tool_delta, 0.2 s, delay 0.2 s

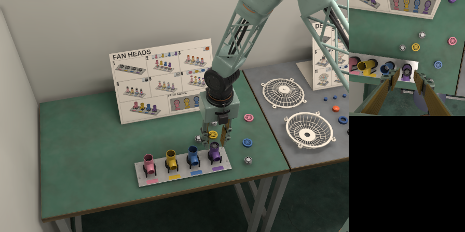R 137 1234 952, 0 100 0, 98 0 22, 52. Base. Camera 2144, -1 75 66, 100 1 0

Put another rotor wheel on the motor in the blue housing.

R495513488 B500500500
